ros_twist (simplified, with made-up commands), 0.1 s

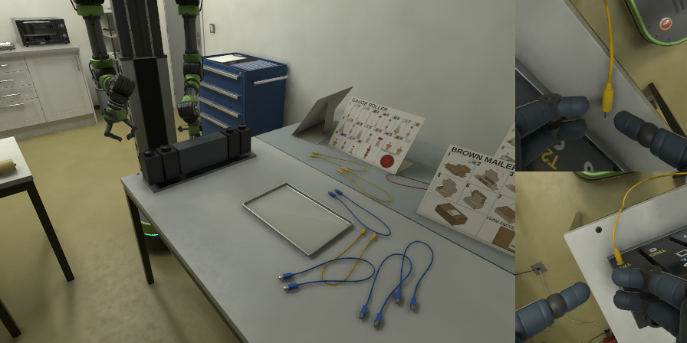R 411 -228 907, 9 13 -99, 10 98 14, 19, tips 0 -18 130, 12 17 130, -12 18 130. L 366 109 762, 15 -1 -99, -80 59 -12, 21, tips 0 20 129, 12 -18 130, -12 -19 130. Base. Camera 1729 -345 1479, -73 45 -51, 50 86 3

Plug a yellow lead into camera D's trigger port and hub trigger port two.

right_twist: {linear: {x: 0.000, y: 0.000, z: 0.000}, angular: {x: 0.00, y: 0.00, z: 0.00}}
right_gripper: {position: 0.019}
right_thumb: {thumb_x: 0.000, thumb_y: 0.000, thumb_z: 0.000}
right_index: {index_x: 0.000, index_y: 0.000, index_z: 0.000}
right_middle: {middle_x: 0.000, middle_y: 0.000, middle_z: 0.000}
left_twist: {linear: {x: -0.011, y: -0.001, z: -0.028}, angular: {x: 0.05, y: 0.09, z: 0.01}}
left_gripper: {position: 0.021}
left_thumb: {thumb_x: 0.000, thumb_y: 0.000, thumb_z: 0.000}
left_index: {index_x: 0.000, index_y: 0.000, index_z: 0.000}
left_middle: {middle_x: 0.000, middle_y: 0.000, middle_z: 0.000}
cmd_vel: {linear: {x: 0.000, y: 0.000}, angular: {z: 0.00}}
